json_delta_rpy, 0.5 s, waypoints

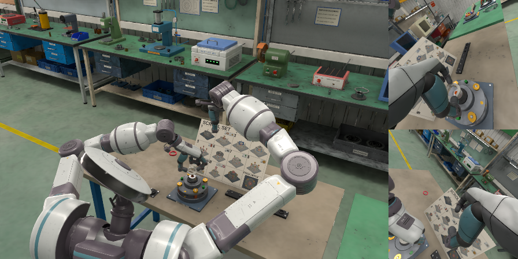R 764 -162 357, 0 0 -100, 96 30 0, 30, tips 24 24 134, 25 93 136, 9 54 93. L 684 -80 148, 1 -1 -100, -40 92 -2, 26, tips 24 -26 134, 25 -88 136, 9 -56 80. Base. Camera -525 -457 1104, 83 25 -50, 29 -96 0

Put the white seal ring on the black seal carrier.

{"right": {"position": {"x": -0.2, "y": 1.1, "z": -0.2}, "rotation": {"roll": 0.3, "pitch": -0.3, "yaw": 0.0}, "thumb": {"thumb_x": 0.0, "thumb_y": -0.2, "thumb_z": 0.0}, "index": {"index_x": 0.1, "index_y": -0.4, "index_z": -0.1}, "middle": {"middle_x": 0.0, "middle_y": 0.0, "middle_z": 0.1}}, "left": {"position": {"x": -0.6, "y": -2.3, "z": -9.0}, "rotation": {"roll": -0.4, "pitch": -0.1, "yaw": -0.1}, "grip": 0.09, "thumb": {"thumb_x": 0.2, "thumb_y": -11.1, "thumb_z": -3.3}, "index": {"index_x": 1.7, "index_y": 11.7, "index_z": -4.2}, "middle": {"middle_x": 0.2, "middle_y": 0.2, "middle_z": 0.3}}, "base": {"forward": 0.2, "left": 0.1, "turn_left": 0.0}}
